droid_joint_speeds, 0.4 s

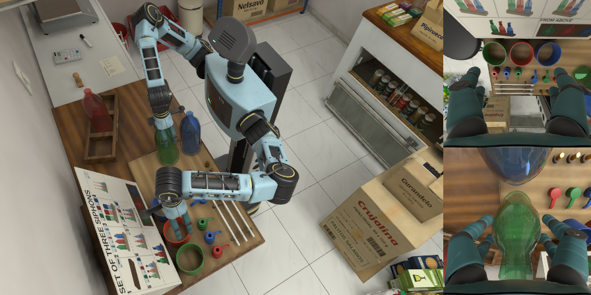R joints 138 17 -115 112 -49 69 167, 351 -11 193, 0 0 -100, 0 100 0, 77, tips 19 -46 131, 19 47 131, -19 47 131, -19 -47 131. L joints 143 57 -126 89 116 -101 116, 465 348 289, 0 0 -100, 0 -100 0, 112, tips 19 66 131, 19 -66 131, -19 -66 131, -19 66 131. Torso joints 686. Base. Camera 544 660 1165, -31 -44 -84, -87 49 7

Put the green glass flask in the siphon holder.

[0.00, 0.00, 0.00, 0.00, 0.00, 0.00, 0.00, 0.38, 0.000, -0.001, 0.000, 0.000, -0.008, 0.000, 0.000, -0.008, 0.000, 0.000, 0.003, 0.000, 0.00, 0.00, 0.00, 0.00, 0.00, 0.00, 0.00, 0.00, 0.000, 0.000, 0.000, 0.000, 0.000, 0.000, 0.000, 0.000, 0.000, 0.000, 0.000, 0.000, 0.000, 0.000, 0.000, 0.000]
